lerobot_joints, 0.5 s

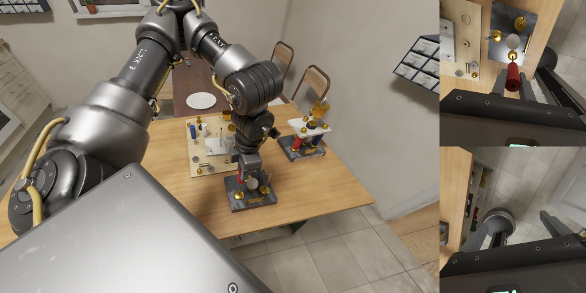R joints 127 40 -128 101 -72 25 145, 527 -352 265, 0 0 -100, 0 -100 0, 110. L joints 113 28 -110 137 -69 8 -21, 380 190 193, 0 0 -100, -61 -79 0, 25. Torso joints 763. Base. Head 41 48. Camera 110 52 638, 51 44 -74, 65 -76 0
{"right_j1.pos": 126.6, "right_j2.pos": 39.6, "right_j3.pos": -128.4, "right_j4.pos": 100.6, "right_j5.pos": -72.0, "right_j6.pos": 24.6, "right_j7.pos": 145.5, "right_grip.pos": 100, "left_j1.pos": 113.3, "left_j2.pos": 28.2, "left_j3.pos": -110.2, "left_j4.pos": 137.3, "left_j5.pos": -69.0, "left_j6.pos": 7.6, "left_j7.pos": -20.6, "left_grip.pos": 23, "t1.pos": 763.0, "forward.pos": 0.0, "left.pos": 0.0, "turn_left.pos": 0.0, "pan.pos": 40.7, "tilt.pos": 47.8}

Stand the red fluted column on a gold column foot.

{"right_j1.pos": 126.6, "right_j2.pos": 39.5, "right_j3.pos": -128.4, "right_j4.pos": 100.5, "right_j5.pos": -72.0, "right_j6.pos": 24.6, "right_j7.pos": 145.4, "right_grip.pos": 100, "left_j1.pos": 109.9, "left_j2.pos": 27.8, "left_j3.pos": -111.6, "left_j4.pos": 136.6, "left_j5.pos": -69.0, "left_j6.pos": 3.6, "left_j7.pos": -21.3, "left_grip.pos": 18, "t1.pos": 763.0, "forward.pos": 0.0, "left.pos": 0.0, "turn_left.pos": 0.0, "pan.pos": 40.7, "tilt.pos": 47.8}
